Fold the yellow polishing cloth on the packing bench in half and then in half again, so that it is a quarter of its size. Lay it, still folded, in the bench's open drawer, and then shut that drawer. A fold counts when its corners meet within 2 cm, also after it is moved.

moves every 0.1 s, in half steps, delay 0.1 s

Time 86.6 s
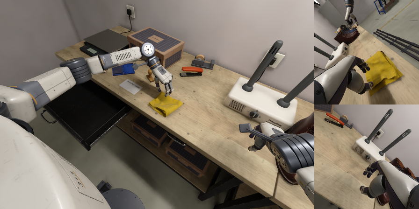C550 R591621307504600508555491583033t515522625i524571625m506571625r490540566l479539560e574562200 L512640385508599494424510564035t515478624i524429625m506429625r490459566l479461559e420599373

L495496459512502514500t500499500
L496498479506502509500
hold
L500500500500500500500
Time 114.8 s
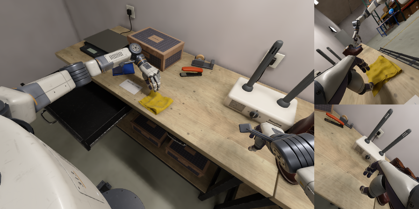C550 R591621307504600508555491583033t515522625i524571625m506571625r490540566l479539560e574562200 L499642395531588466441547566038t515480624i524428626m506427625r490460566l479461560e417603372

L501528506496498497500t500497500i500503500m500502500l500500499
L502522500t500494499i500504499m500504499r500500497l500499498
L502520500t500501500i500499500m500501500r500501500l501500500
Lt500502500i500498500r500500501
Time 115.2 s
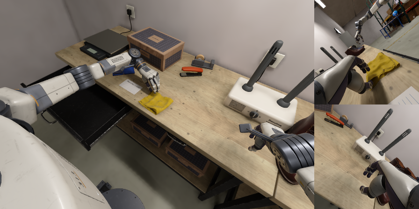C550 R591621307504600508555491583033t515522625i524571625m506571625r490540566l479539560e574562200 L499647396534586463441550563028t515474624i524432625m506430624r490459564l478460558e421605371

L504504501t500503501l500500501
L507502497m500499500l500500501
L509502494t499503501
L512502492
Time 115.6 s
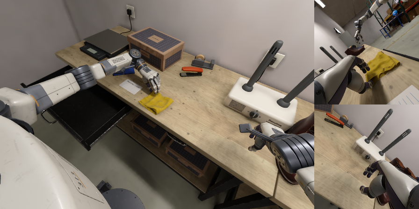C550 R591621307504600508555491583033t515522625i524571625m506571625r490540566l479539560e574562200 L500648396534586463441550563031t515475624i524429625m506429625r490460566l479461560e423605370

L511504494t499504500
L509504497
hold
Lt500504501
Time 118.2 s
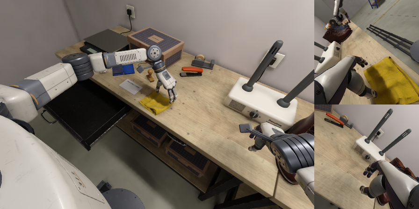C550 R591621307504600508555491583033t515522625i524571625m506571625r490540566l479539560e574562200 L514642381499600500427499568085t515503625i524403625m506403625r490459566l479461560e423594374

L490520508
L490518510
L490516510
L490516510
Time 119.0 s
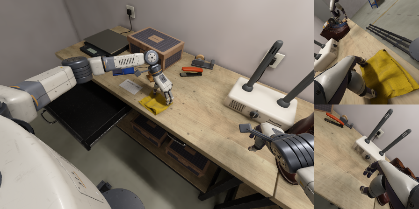C550 R591621307504600508555491583033t515522625i524571625m506571625r490540566l479539560e574562200 L511650385499600500426499568085t515503625i524403625m506402625r490459566l479461560e421598373

L498510502
hold
Lm500502501
hold
L495508503t500510498i500492499m499493501
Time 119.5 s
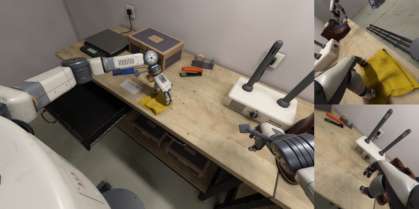C550 R591621307504600508555491583033t515522625i524571625m506571625r490540566l479539560e574562200 L511650385500600500427500568086t515503625i524403625m507402625r490459566l479461560e421598373

L495510505500498500500t500511498m499491501
L493510505t500510497m499491500
L493510505t500502500m499493500
L495510503t500498501
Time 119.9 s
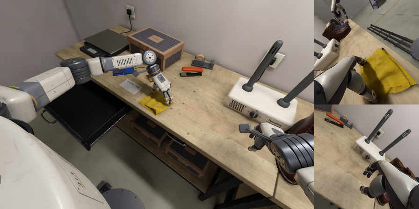C550 R590621307504600508555491583033t515522625i524571625m506571625r490540566l479539560e574562200 L510651386502600500426501567096t515515622i524395624m506394625r490459566l479461560e419599374

L497508504m500498500
hold
Lt500499500m500501500
Lm500502501
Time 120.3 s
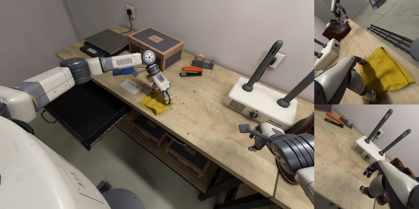C550 R591621307504600508555491583033t515522625i524571625m506571625r490540566l479539560e574562200 L509651386501600500426501567096t515512623i524395624m506390625r490459566l479461560e419599374

Lt500498500m500503501
Lt500498501m500504501
Lm500505501
Lm500505501
Lt500496501i500503501m500506501
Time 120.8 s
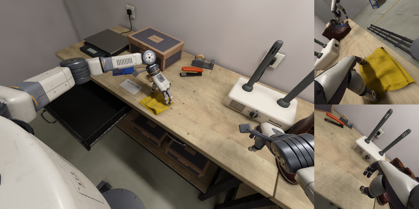C550 R591621307504600508555491583033t515522625i524571625m506571625r490540566l479539560e574562200 L509651386501600500426501567096t515511623i524395624m506391625r490459566l479461560e419599374

L500502498506500509500i500508501m500513501
L505496495515500519500t500496501
L507496493517500519500t500494500i500505500m500506500
L507502495510500512500t500497500i500501500
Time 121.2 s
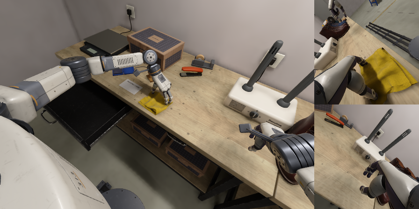C550 R590621307504600508555491583033t515522625i524571625m506571625r490540566l479539560e574562200 L510650386496600504426495567092t515507624i524402625m506399625r490459566l479461560e421597374

L505506497t500495501i500503501m500503501r500500499l500500499
L502508498498500500500t500499500i500501500r500501500
L503512496495500495500t500494501i500503500m500504501r500500499
L502516498491500492500t500491500i500504500m500505500r500500497l500500497
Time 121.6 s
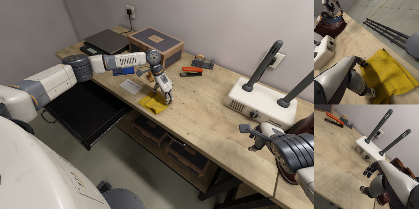C550 R590621307504600508555491583033t515522625i524571625m506571625r490540566l479539560e574562200 L511649385493599507426490567083t515502625i524405626m506403625r490460566l479461559e422596374

L502518498490500490500t500501499i500498499m500500501r500500501l500500501
L498518502491500492500i500495500m500498501e494510499
L498516502495500495500m500496501l500500502
Lt500503500i500497500
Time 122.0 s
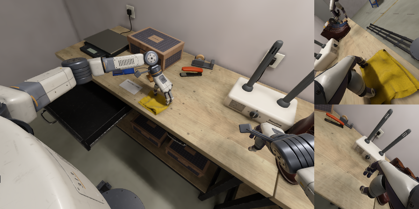C550 R590621307504600508555491583033t515522625i524571625m506571625r490540566l479539560e574562200 L511650384501600500426500567079t515500624i524405625m506407625r490460566l479461559e421598373

Lt500503500i500501500m500496500
hold
Lt500503500
Lt500511499i500493500m500488500
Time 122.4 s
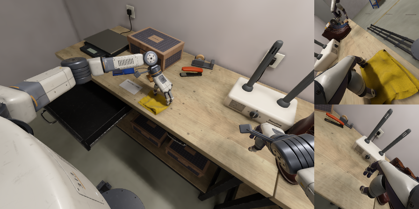C550 R591621307504600508555491583033t515522625i524571625m506571625r490540566l479539560e574562200 L511650384502600500426501567081t515501624i524404626m506405625r490460566l478461560e420598373

L495514503t500513498i500495500m500486500
L493516507t500513496i500495499m500486499
L492514509t501510496m500492499
L493512505m500498500
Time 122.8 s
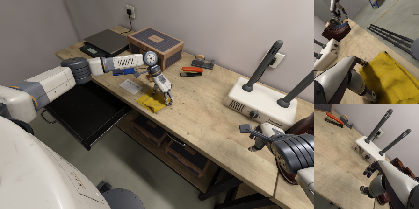C550 R591621307504600508555491583033t515522625i524571625m506571625r490540566l479539560e574562200 L511651385501600500426501567096t515513622i524399626m507392625r490460566l478461560e420598373

L493510505t501502499i500497499m500501500
L495510503t501498501i500497499m500503501
Lt501495502m500505501
Lt501492502m500507501
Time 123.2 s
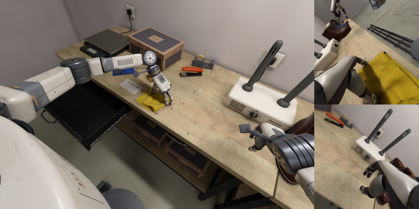C550 R591621307504600508555491583033t515522625i524571625m506571625r490540566l479539560e574562200 L510651386502600500426502567096t515515621i524397625m506390624r490460566l478461560e419599373

Lt501491503m500508501
L498510502t501490503m500508501
Lt501488504i500501500
L500500500t500480503i500511501m500514501
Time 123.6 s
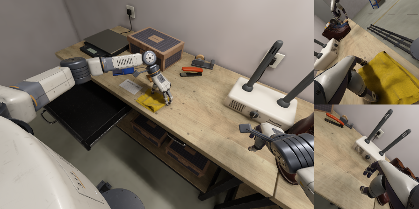C550 R590621307504600508555491583033t515522625i524571625m506571625r490540566l479539560e574562200 L510651386501600500426501567096t515511623i524397625m506395625r490460566l478461560e419598374

L500486500t500483502i500510500m500514501
L500472500t500489500i500507499m500512500
L500460500t500494499i500507499m500512500
L493458505500498500500t500492499i500510500m500512500
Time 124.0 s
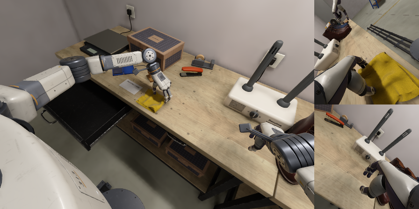C550 R591621307504600508555491583033t515522625i524571625m506571625r490540566l479539560e574562200 L510647386501600500426501567069t515494625i524409626m506411625r490460566l478461560e419597374

L484462509500496502500t500490500i500511500m500512500
L475474516499494504500t500489500i500511500m500512500
L470486521502496502500t500490500i500512500m500513500
L467494525502496502500t500491500i500512500m500506500
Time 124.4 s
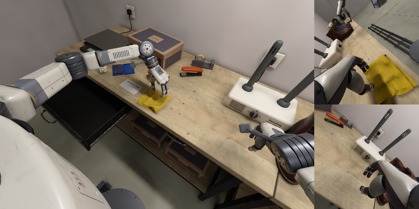C550 R591621307504600508555491583033t515522625i524571625m506571625r490540566l479539560e574562200 L506640388499600500424500565042t515482625i524423626m506427626r490460566l478461560e416594375

L465498524502496502500t500492500i500506500m500505500e473490505
L466502522502496502500t500497500i500505500
L466506522502496502500i500502500
L468514521502496502500t500495499i500505499m500503499r500500499l501500499
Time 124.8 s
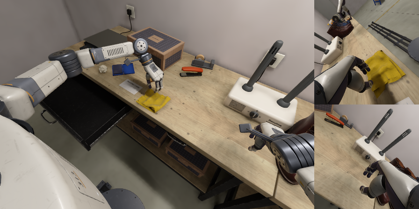C550 R591621307504600508555491583033t515522625i524571625m506571625r490540566l479539560e574562200 L498640393498600501422498563026t515474625i524433626m506434626r490460566l478461560e411592376

L475520516502496502500t500498500i500501500m500500499l501500500
L486516510m500499500
L495508505
hold
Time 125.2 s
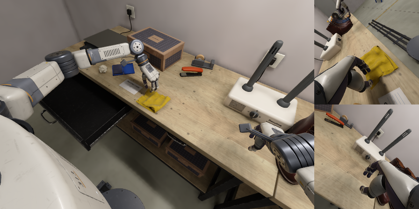C550 R591621307504600508555491583033t515522625i524571625m506571625r490540566l479539560e574562200 L494643396497600502421496561023t515472625i524434626m506434625r490460566l479461560e407593376

hold
hold
hold
L500514498
L503528496
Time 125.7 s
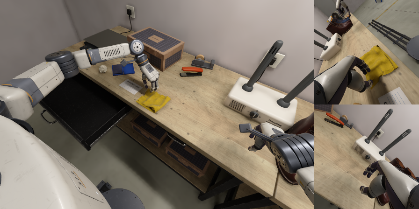C550 R591621307504600508555491583033t515522625i524571625m506571625r490540566l479539560e574562200 L494643397497600502421496561024t515473625i524434626m506434625r490460566l479461560e407593376

L502532498
L500526500
L500520500500498500500
L500518500
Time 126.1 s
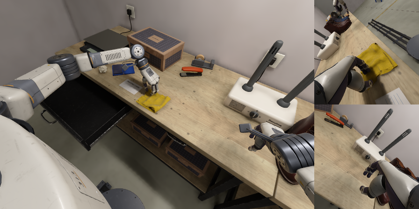C550 R591621307504600508555491583033t515522625i524571625m506571625r490540566l479539560e574562200 L494649396497600502421496561024t515473625i524434626m506434625r490460566l479461560e407596376

L500512500
Li500499500
hold
hold
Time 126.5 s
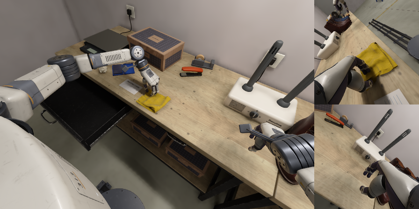C550 R591621307504600508555491583033t515522625i524571625m506571625r490540566l479539560e574562200 L494650396497600502420497560023t515473625i523435625m506435625r490460566l479461560e407597375

L500508500t500494500i500504501m500504501
L502508498
L502508498t500494500i500505500m500504500
L502508498t500496499
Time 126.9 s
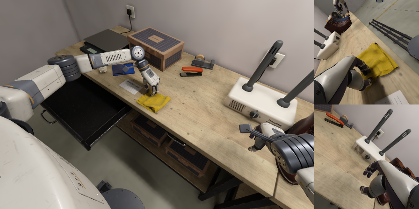C550 R591621307504600508555491583033t515522625i524571625m506571625r490540566l479539560e574562200 L495650395497600502420497560014t515468625i523439626m506439625r490460566l479461560e408597375

L502508498t500492498i500504499m500504499r500499498l500500498
Lt500491497i499505499m500504499r500500497
Ll501500497
Li500502499r500500497
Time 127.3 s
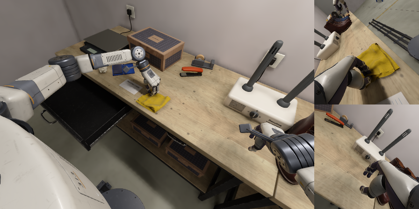C550 R591621307504600508555491583033t515522625i524571625m506571625r490540566l479539560e574562200 L496650395497600502420497560002t515460623i523444625m506443624r490460563l479461558e408597375

Lt500500501r500500497l500500498
Lt500502501i500499500m500499500r500500497l500500498
Lt500502501m500499501r499499498l500499498
Lt500502501i500499501r499499500l500499500
Lt500503501m500499501r500499501
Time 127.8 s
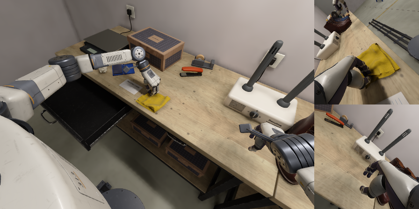C550 R591621307504600508555491583033t515522625i524571625m506571625r490540566l479539560e574562200 L496650395497600502420497560001t515460623i523444624m506444624r490459560l479460554e408597375

Lr500500502l500500502
Lt500501500r500500502l500501502
L500506500498500498500t500501500r500500502
L500504500494500491500t500503501i501497501m500497501r500500502l500500501
L500504500487500483500t500506501i501494501m500495501r500500502l500500502
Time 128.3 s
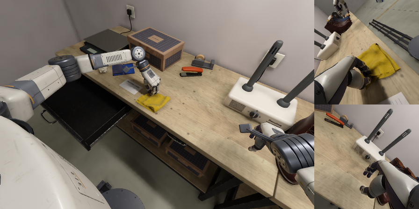C550 R591621307504600508555491583033t515522625i524571625m506571625r490540566l479539560e574562200 L496650395499600501420499560003t515462624i523445625m506444624r490459563l478461557e408597375

L500502500482500478500t500506501i501493501m500495501r500500502e487516496
L500502502478500474500t500506500r500500502
L498502502477500469500i500498500l501500501
L495502503475500467500t500504500
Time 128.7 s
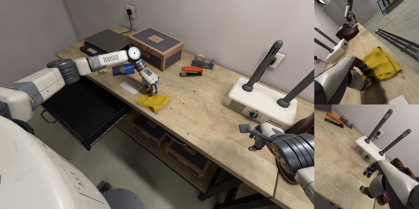C550 R591621307504600508555491583033t515522625i524571625m506571625r490540566l479539560e574562200 L497650394515598488422520559014t515468624i524438626m506438625r490459565l478461559e405601374

L495502503475500467500
L495504505475500467500
L493506505475500469500t500502501
L493506503478500474500
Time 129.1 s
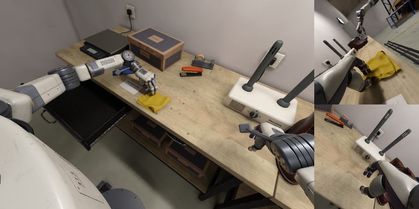C550 R591621307504600508555491583033t515522625i524571625m506571625r490540566l479539560e574562200 L496649395537588472430547553015t515468624i524438626m506438625r490459566l479461559e404608372

L498506502488502486500
hold
hold
L500504498t499505502
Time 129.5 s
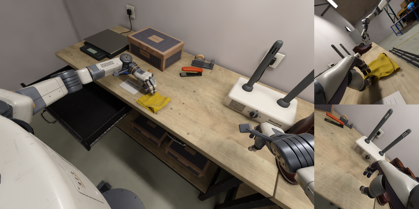C550 R591621307504600508555491583033t515522625i524571625m506571625r490540566l479539560e574562200 L496649395545582465435557550014t515467624i524438626m506438625r490459566l479461559e405612370

hold
Lt499510501i500496500m500496500
L500500500505500507500t500511501
L500494500511500516500t500511501
L500490500518500524500t500511501
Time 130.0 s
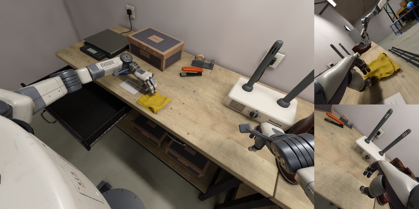C550 R591621307504600508555491583033t515522625i524571625m506571625r490540566l479539560e574562200 L496648395542585467433553552021t515470624i524434625m506435625r490459566l479461559e405611370

L502488498522500526500e487460516
L502488498523498529500
L502490498521500528500t500497500
L505498497521500528500t500494499
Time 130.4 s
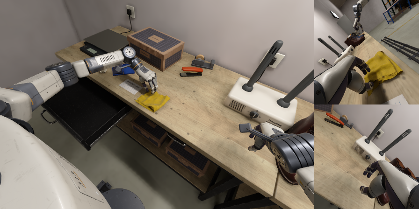C550 R591621307504600508555491583033t515522625i524571625m506571625r490540566l479539560e574562200 L496646395524595481424531558030t515479625i524434626m506434626r490459566l479461559e403604373

L507506495521500528500t500494499
L507510495523500531500
L505510497523500529500
L505510497520500526500
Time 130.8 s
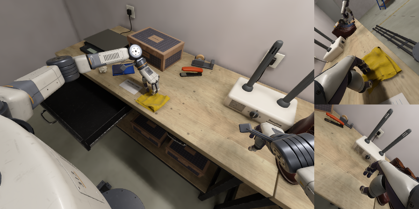C550 R591621307504600508555491583033t515522625i524571625m506571625r490540566l479539560e574562200 L496648395503600497421505561024t515473624i524434626m506434626r490459566l479461559e406598375

L503510496517500521500
L502512498510500514500
L502514500
L500512500
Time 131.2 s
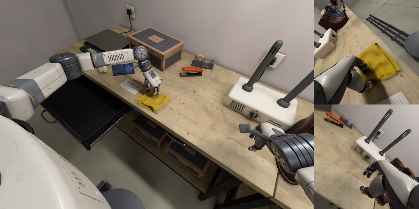C550 R591621307504600508555491583033t515522625i524571625m506571625r490540566l479539560e574562200 L496650395491599507421488560024t515473624i524434625m506435625r490459566l479461559e410595376

hold
Lm500498500
hold
Li500498501m500497501
L500510502502500502500t500496500i500503501m500503501
L502510500505500505500
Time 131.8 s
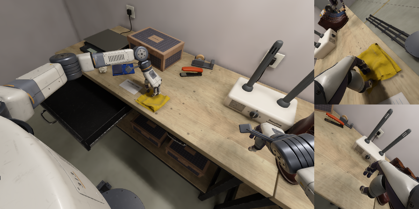C550 R591621307504600508555491583033t515522625i524571625m506571625r490540566l479539560e574562200 L496650394491599507421489560023t515473624i524436625m506435624r490459566l479461559e410595376

L504512499506500509500t500495500i500505500m500504500
L505512497508500512500t500496500m500504500
L505510497506500509500t500501500i500501500m500499500
L502510498505500507500t500496499i500501500m500501500e510490502
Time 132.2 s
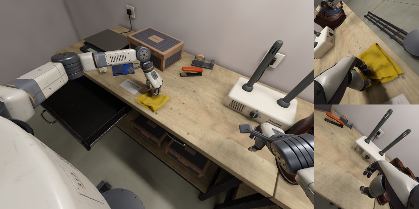C550 R591621307504600508555491583033t515522625i524571625m506571625r490540566l479539560e574562200 L497650394486598511422482560011t515468624i524442625m506440625r490459566l479461559e412594376

L500510500503500505500t501491497i500503499m500503499r500500497l500500497
hold
Lr500500497
Lr500500497l501499498
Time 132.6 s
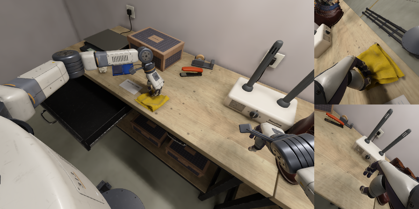C550 R591621307504600508555491583033t515522625i524571625m506571625r490540566l479539560e574562200 L498650393483598513422478559001t516461622i523446624m506444623r490459563l479460557e414592376

Lt500499500l501499498
L498504502r500500497l500499498
L495498503493500493500t500498500l500500498
L495490505487500483500i500500501r500499497l500500498
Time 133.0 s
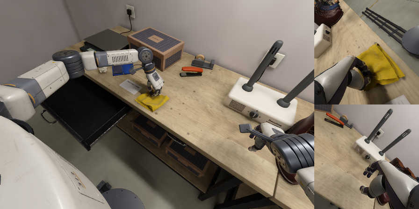C550 R591621307504600508555491583033t515522625i524571625m506571625r490540566l479539560e574562200 L498651393483598513422478559000t516460622i523447623m506445623r490459560l479459554e414592376

L493484503480500474500m500501500l500499498
L494480501477502471500i499502500r499499498l500499498
L493478503477500469500t500500501i500501500r499499499
L495478503479500470500t500502501m500499501
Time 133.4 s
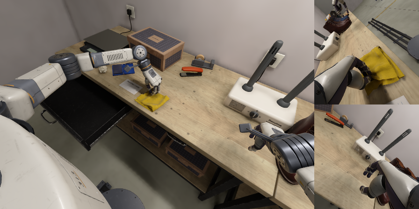C550 R591621307504600508555491583033t515522625i524571625m506571625r490540566l479539560e574562200 L497648393498600501421498561000t516459622i523446624m506445623r490458557l478459552e408596376

L493482503480500474500t500502501r500500501l500501501
L495484503482500476500t500502501r500500503l500501503
L497490504488500486500t500502501i500499501r500501504l501501503
Lm500500501l501501503
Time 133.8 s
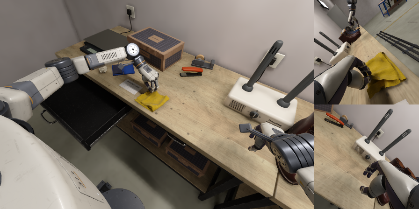C550 R591621307504600508555491583033t515522625i524571625m506571625r490540566l479539560e574562200 L497643393518597487423522559001t516461623i523447624m506444624r490458558l478459553e403600374

Lt500503500i500495500m500497501r500501505l501501505
Li500496500r500501505l500501504
Lt500502500l500501503
Lr500500502
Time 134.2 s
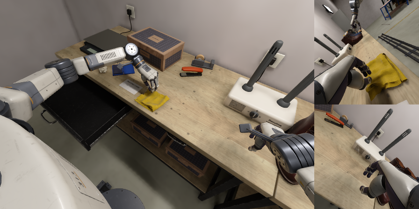C550 R591621307504600508555491583033t515522625i524571625m506571625r490540566l479539560e574562200 L497643394520597484423525559007t515464624i523443625m506442625r490460564l479461558e403601374

hold
hold
L500498498
L503496496
hold
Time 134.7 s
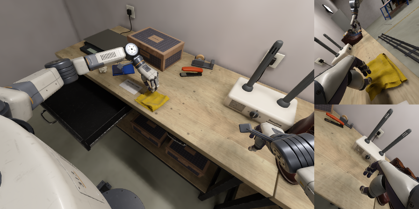C550 R591621307504600508555491583033t515522625i524571625m506571625r490540566l479539560e574562200 L497643393520597485423525559008t515465624i524442625m506441625r490460566l479461559e403601374

hold
hold
L501498492504510503500t500508500i500492500m500492500
L505494483507522505500t500520500i500480500m500481500
L510492475511528508500t500526500i500479500m500480500
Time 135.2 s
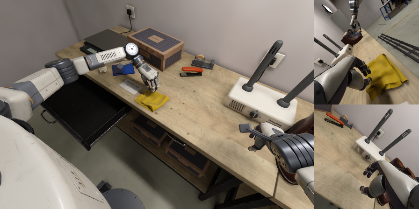C550 R591621307504600508555491583033t515522625i524571625m506571625r490540566l479539560e574562200 L497642393519597485425524561012t515466624i524440625m506439625r490460566l479461559e404601374

L511494473513530508500i500481500m500481500
L511494473513532508500
L509494473511532508500t500504500
L509496473512530510500
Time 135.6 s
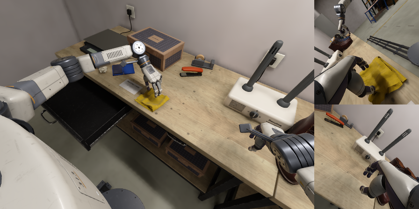C550 R591621307504600508555491583033t515522625i524571625m506571625r490540566l479539560e574562200 L499641388511599490439515578061t515491624i524415626m506415625r490460566l479461559e411598375

L509498473512530510500
L509506473512532510500
L508514477511530508500
L505528485507518505500e519500495
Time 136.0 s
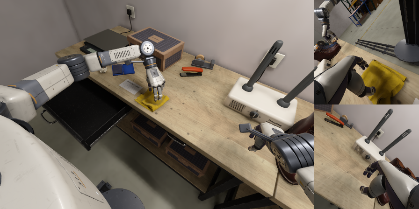C550 R591621307504600508555491583033t515522625i524571625m506571625r490540566l479539560e574562200 L500641382502600497457503590065t515493624i524414626m506414625r490460566l479461559e419595374

L504538491e509504497
L501536496e503512496
L500528498
L500524500
